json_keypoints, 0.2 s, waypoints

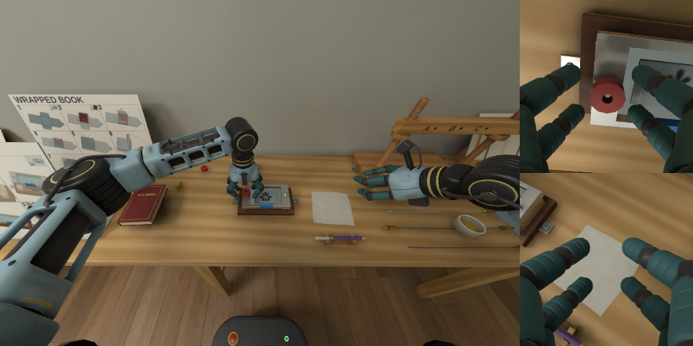R 442 -288 981, 62 35 -71, 50 -87 1, 24, tips 19 -20 131, 19 20 131, -19 20 131, -19 -20 131. L 488 46 880, 0 1 -100, 10 -99 -1, 38, tips 19 27 131, 19 -27 131, -19 -27 131, -19 27 131. Base. Head 0 46. Camera 134 -1 1336, 69 0 -72, 0 -100 0
{"right": {"points": [367.9, -330.0, 1065.5, 430.9, -269.3, 980.5, 452.6, -307.3, 980.8], "thumb": [18.7, -20.1, 131.3], "index": [18.6, 19.9, 130.9], "middle": [-18.6, 20.2, 131.2], "ring": [-18.6, -19.9, 131.2]}, "left": {"points": [487.1, 45.2, 999.7, 490.5, 17.3, 879.5, 484.6, 74.7, 879.9], "thumb": [18.9, 26.9, 131.1], "index": [18.6, -27.0, 131.2], "middle": [-18.6, -26.6, 130.8], "ring": [-18.6, 26.7, 130.7]}, "base": [0.0, 0.0, 0.000], "head": [0.001, 0.801]}

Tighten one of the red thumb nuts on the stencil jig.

{"right": {"points": [367.9, -329.9, 1065.6, 430.9, -269.2, 980.5, 452.7, -307.3, 980.8], "thumb": [18.7, -19.9, 131.3], "index": [18.6, 20.0, 131.0], "middle": [-18.6, 20.4, 131.2], "ring": [-18.6, -20.5, 131.0]}, "left": {"points": [487.2, 45.2, 999.4, 490.1, 21.9, 879.2, 485.1, 70.1, 879.5], "thumb": [18.9, 22.0, 131.1], "index": [18.6, -22.0, 131.2], "middle": [-18.6, -21.6, 130.8], "ring": [-18.6, 22.7, 130.7]}, "base": [-0.1, 0.1, 0.000]}
